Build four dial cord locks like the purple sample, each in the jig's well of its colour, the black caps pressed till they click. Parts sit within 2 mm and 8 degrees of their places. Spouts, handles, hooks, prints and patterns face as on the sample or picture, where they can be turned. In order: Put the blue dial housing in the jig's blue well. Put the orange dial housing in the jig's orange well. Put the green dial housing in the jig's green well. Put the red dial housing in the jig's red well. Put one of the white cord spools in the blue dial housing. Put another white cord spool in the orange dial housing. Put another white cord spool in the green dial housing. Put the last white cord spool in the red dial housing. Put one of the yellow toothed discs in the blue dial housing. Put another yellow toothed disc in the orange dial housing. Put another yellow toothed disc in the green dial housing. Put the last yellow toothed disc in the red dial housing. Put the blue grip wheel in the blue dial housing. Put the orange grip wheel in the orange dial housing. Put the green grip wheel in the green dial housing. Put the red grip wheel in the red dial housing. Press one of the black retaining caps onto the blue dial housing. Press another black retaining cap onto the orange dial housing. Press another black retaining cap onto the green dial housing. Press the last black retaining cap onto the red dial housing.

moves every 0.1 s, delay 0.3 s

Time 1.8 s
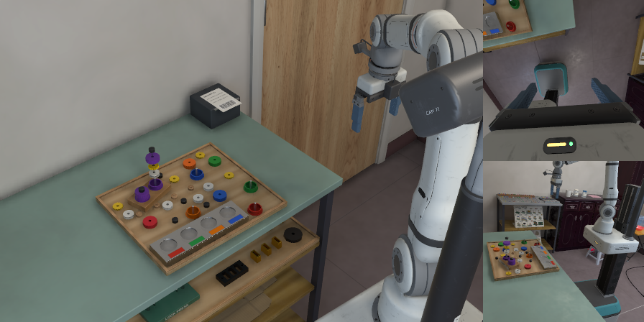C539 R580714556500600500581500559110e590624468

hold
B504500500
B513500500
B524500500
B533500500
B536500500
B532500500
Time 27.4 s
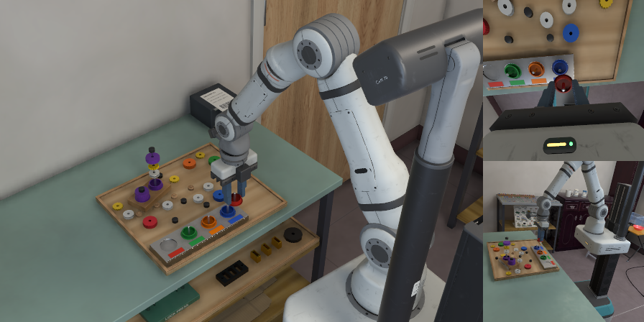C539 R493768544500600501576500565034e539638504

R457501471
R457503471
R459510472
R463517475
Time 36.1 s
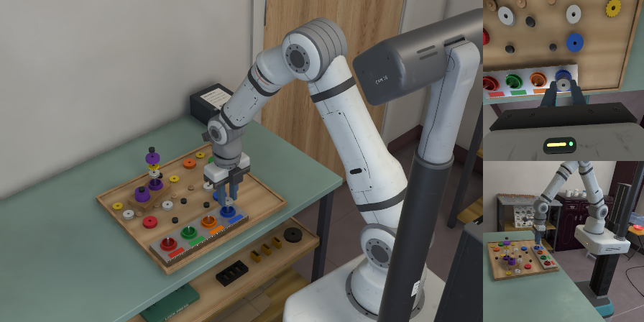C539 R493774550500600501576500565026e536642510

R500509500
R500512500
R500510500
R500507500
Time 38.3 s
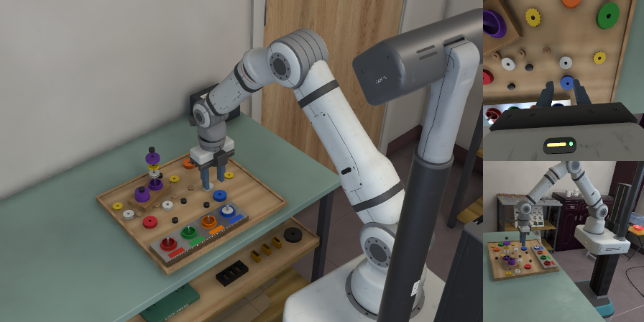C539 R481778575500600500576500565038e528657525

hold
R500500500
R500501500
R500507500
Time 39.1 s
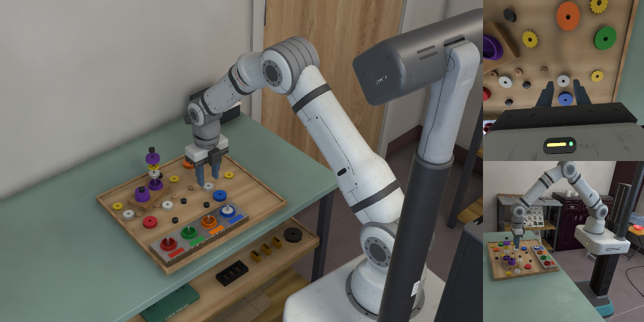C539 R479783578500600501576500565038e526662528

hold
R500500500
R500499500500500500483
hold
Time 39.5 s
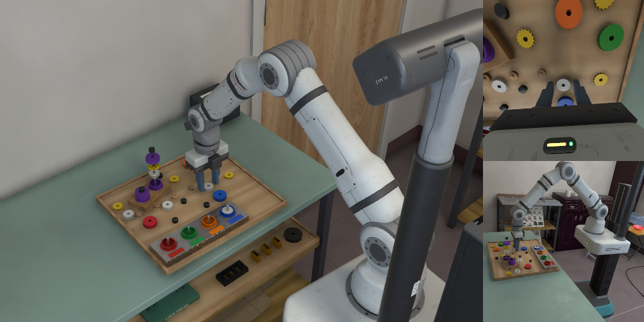C539 R479786578500600501576500565038e525663529

hold
R500500500
hold
hold
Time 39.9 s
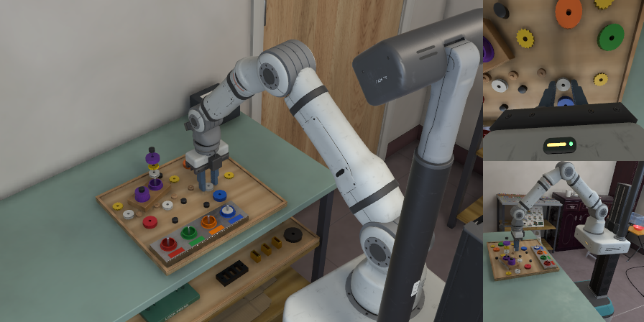C539 R479786578500600501576500565026e525663529

R500498500
R500488498
R500477494
R502473479
R503475463
R503483452
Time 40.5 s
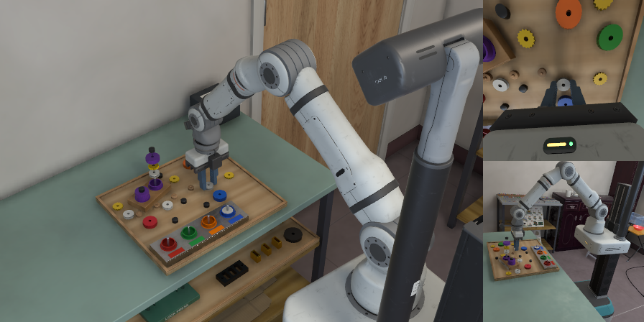C539 R479783578500600501576500565025e527660526

R503492448
R503498448
R502499451
R502499460
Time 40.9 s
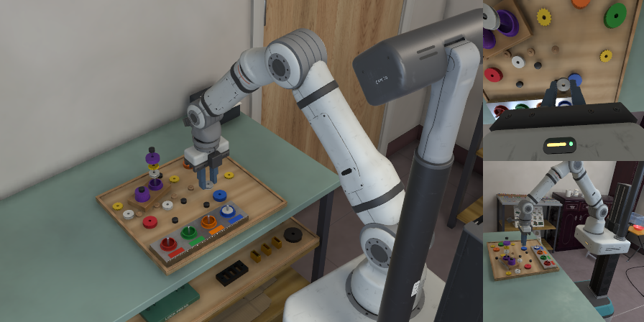C539 R480774561500600501576500565025e529648514

R502500472
R501501486
R500500496
hold
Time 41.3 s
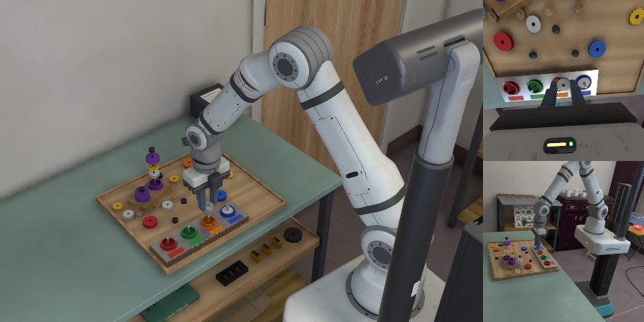C539 R481773542500600501576500565025e530643505

hold
R500501500
R500503500
R500504500
R500505500
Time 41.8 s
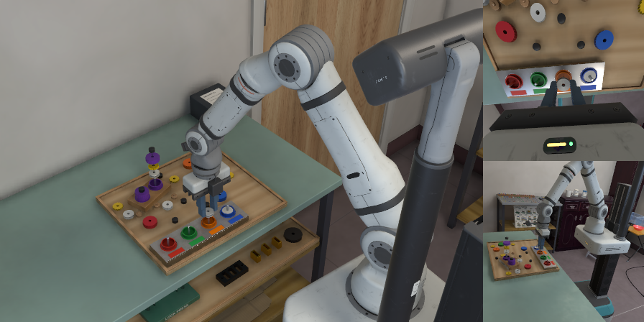C539 R481774540500600500576500565025e530643505

R500510500
R500513500
R501512500
R501507500
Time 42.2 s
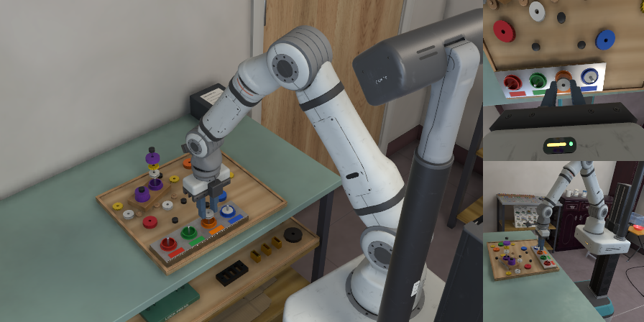C539 R481776540500600500576500565025e528645506

R500503500
hold
hold
hold
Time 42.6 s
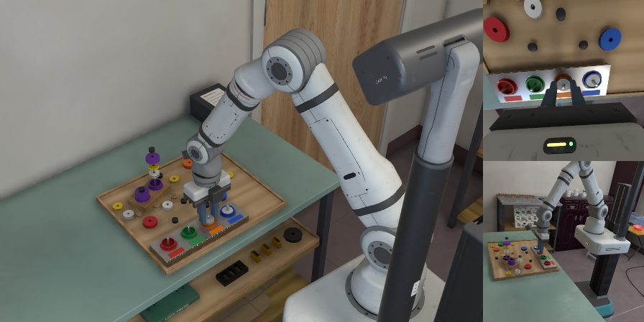C539 R481780540500600500576500565025e527647507

R500499500500500500511
hold
hold
hold
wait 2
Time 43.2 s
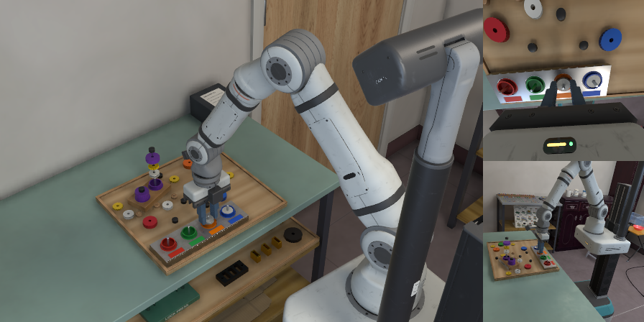C539 R481780540500600500576500565031e527646507

R498497501
R495490504500498500500
R486488510500494500497
R473492518500489500500
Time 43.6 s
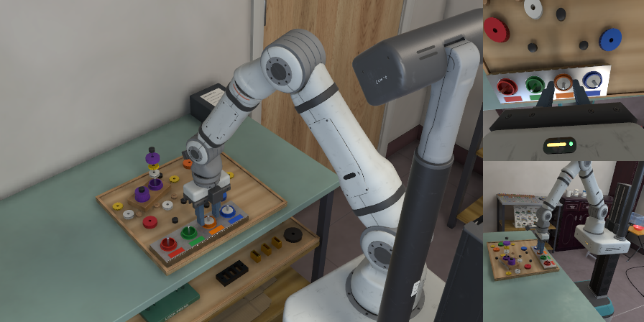C539 R481780540500600500576500565036e527646507

R464497524500486500500
R462499526500484500500
R464501525500484500500
R465505524500484501500
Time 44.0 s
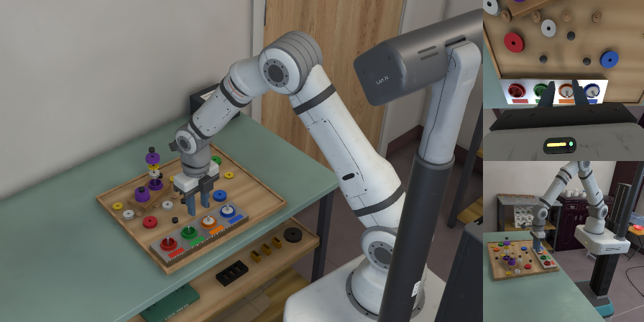C539 R470776547500600500566500575033e523650509

R470508520500486501500
R481511514500490500500
R490510507501494500500
hold
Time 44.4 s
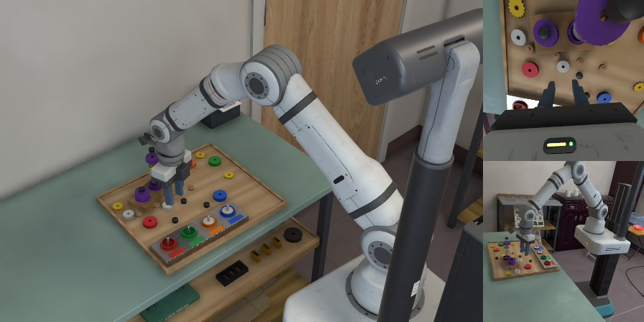C539 R455778557500600500546500589033e515661515

hold
hold
hold
R500507500
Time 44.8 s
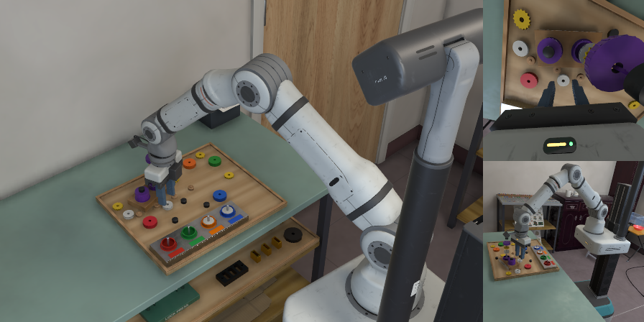C539 R453781559500600501541499591033e513664516

R500513500
R500514500
R500509500
hold
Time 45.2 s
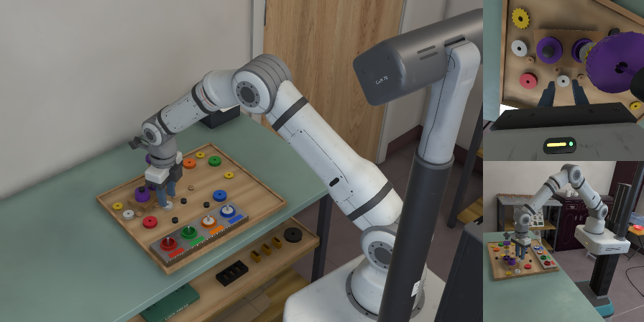C539 R453784559500600501541499591033e512666517

R500501500
R500500500500500501488
hold
hold
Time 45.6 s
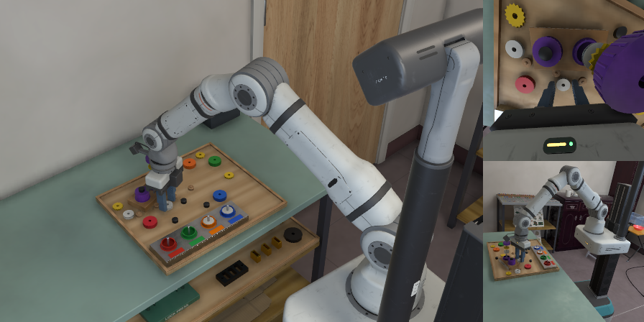C539 R453786559500600501542499591033e511667518

hold
hold
hold
R501498500
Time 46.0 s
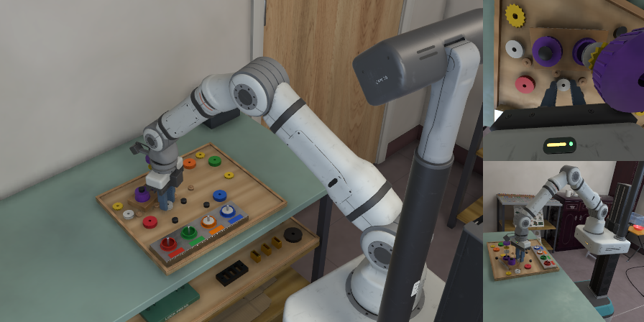C539 R453786559499600501542500591025e512667518

R501490499
R502480496500499500500
R508474485500496500500
R515474473500494499500
R520481464500494499500
R523490460499494500500
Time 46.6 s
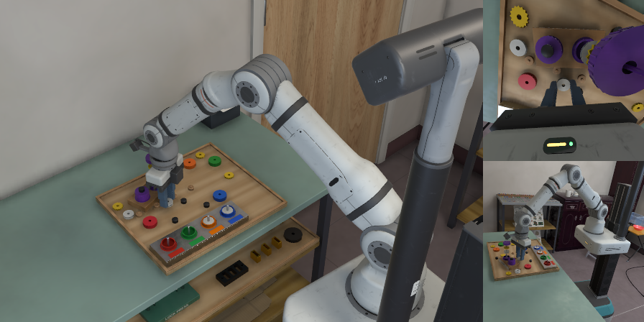C539 R453780558499600501540500592025e515661515

R524497459499494500500
R522499461500494500500
R517500469500495499500
R512500479499497499500
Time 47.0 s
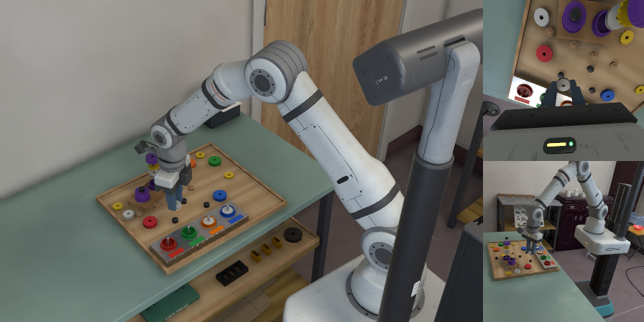C539 R463774542499600500531500595025e521649505

R506500490499498500500
R502499497
hold
R500500500
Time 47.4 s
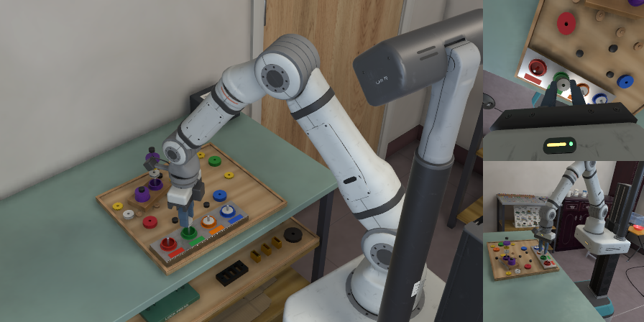C539 R469774530499600500525500597025e524645500

hold
R500502500
R500504500
R500505500
R500505500
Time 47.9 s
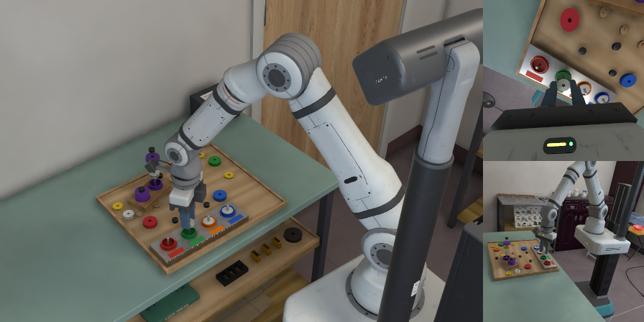C539 R469774530499600500525500597025e524645500

R500509500
R500513500
R500511500
R500506500
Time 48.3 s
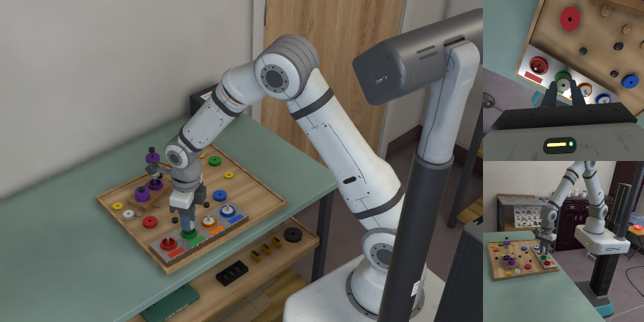C539 R469776530499600500525500597025e522647501

R500503500
hold
R500500500
hold
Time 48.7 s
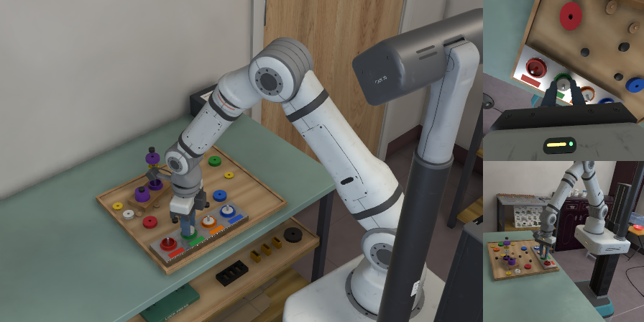C539 R469780530499600500525500597025e521648502

R500499500500500500512
R500500500
hold
hold
R500498500
